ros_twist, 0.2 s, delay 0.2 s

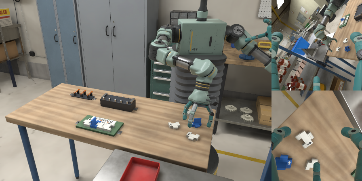R 668 -142 1001, 29 -17 -94, -5 -98 17, 113, tips 0 -66 147, 55 32 147, -55 32 147. L 377 221 1320, 49 -86 -12, -83 -42 -37, 142, tips 0 82 147, 71 -41 147, -71 -41 147. Base. Camera 1535 -383 1571, -90 -2 -43, -2 100 -1

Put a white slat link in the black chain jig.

right_twist: {linear: {x: 0.002, y: -0.002, z: -0.060}, angular: {x: 0.00, y: 0.00, z: 0.00}}
right_gripper: {position: 0.085}
right_thumb: {thumb_x: 0.000, thumb_y: 0.026, thumb_z: 0.000}
right_index: {index_x: -0.015, index_y: -0.008, index_z: 0.000}
right_middle: {middle_x: 0.015, middle_y: -0.008, middle_z: 0.000}
left_twist: {linear: {x: 0.000, y: 0.000, z: 0.000}, angular: {x: 0.00, y: 0.00, z: 0.00}}
left_gripper: {position: 0.142}
left_thumb: {thumb_x: 0.000, thumb_y: 0.000, thumb_z: 0.000}
left_index: {index_x: 0.000, index_y: 0.000, index_z: 0.000}
left_middle: {middle_x: 0.000, middle_y: 0.000, middle_z: 0.000}
cmd_vel: {linear: {x: 0.000, y: 0.000}, angular: {z: 0.00}}
